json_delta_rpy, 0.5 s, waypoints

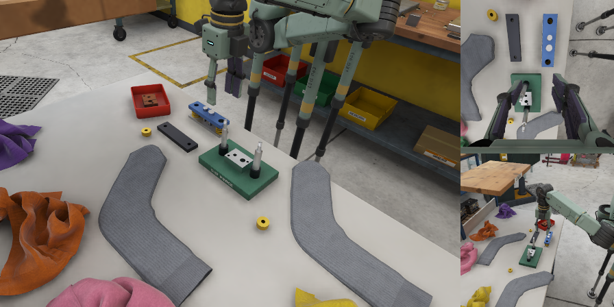R 577 204 148, 0 1 -100, -99 -10 0, 56. Base. Camera 959 652 480, -52 -55 -66, -77 64 7

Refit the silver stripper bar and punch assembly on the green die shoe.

{"arm": {"position": {"x": -21.5, "y": -78.4, "z": -56.6}, "rotation": {"roll": -0.5, "pitch": 0.3, "yaw": 0.0}}, "base": {"forward": 0.1, "left": 0.0, "turn_left": 0.0}}
